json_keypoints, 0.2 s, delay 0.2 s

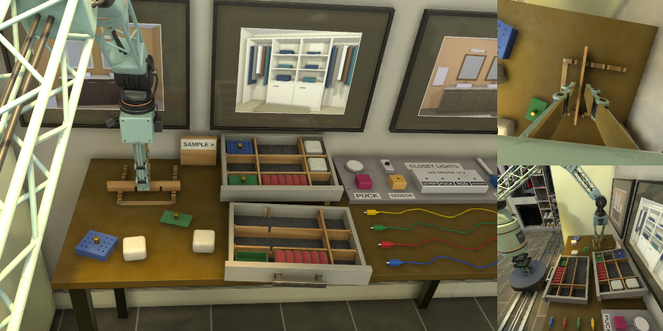R 952 -91 809, 0 -1 -100, 100 0 0, 26. Camera -110 -226 1633, 80 -13 -58, -10 -99 7
{"arm": {"points": [951.6, -90.7, 929.2, 928.8, -91.4, 809.1, 974.7, -91.3, 809.2]}}

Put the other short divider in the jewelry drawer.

{"arm": {"points": [951.3, -90.8, 929.4, 941.6, -91.4, 809.4, 961.6, -91.4, 809.5]}}
